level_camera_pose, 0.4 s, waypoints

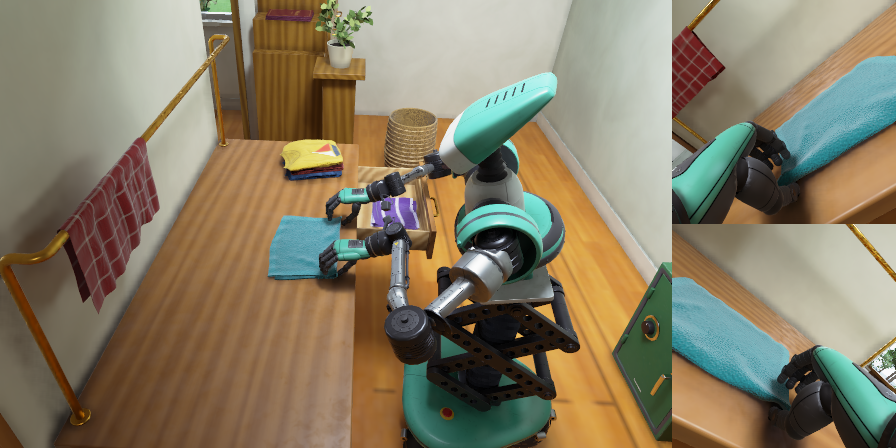R 25 912 1273, -40 91 3, -91 -41 7, 33, tips 15 23 124, 21 71 125, 4 71 125, -12 70 121, -28 72 109. L 12 912 1034, -40 92 3, 91 40 -8, 32, tips 15 -23 124, 21 -71 125, 4 -70 125, -12 -69 122, -28 -70 110. Base. Camera 1737, 1 59 81, 100 -2 0
R506728568460591503409459507033t500500500i500500500m500500500r500500500l500500500 L503728508460592503591540492032t500500500i500500500m500500500r500500500l500500500 B500500500

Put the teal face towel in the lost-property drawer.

R508728568460591503409459507031t500501500i500499500m500499500r500501500 L505728508460592503591540492032i500501500m500499500r500499500l500498500
